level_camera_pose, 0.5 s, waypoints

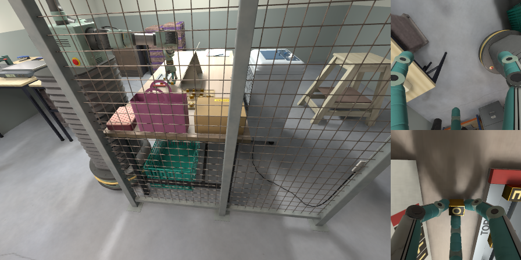R -225 557 1368, 0 100 0, -82 0 57, 24, tips 0 -20 148, 18 13 148, -14 8 147. L -1071 309 1574, 0 100 0, 99 0 -17, 142, tips 0 82 147, 71 -41 147, -71 -41 147. Base. Camera 579, -3 63 78, 100 5 0
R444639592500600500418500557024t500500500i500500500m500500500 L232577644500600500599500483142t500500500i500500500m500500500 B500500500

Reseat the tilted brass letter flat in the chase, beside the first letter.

R444639592500600500418500557004t500509494i489489492m506497495
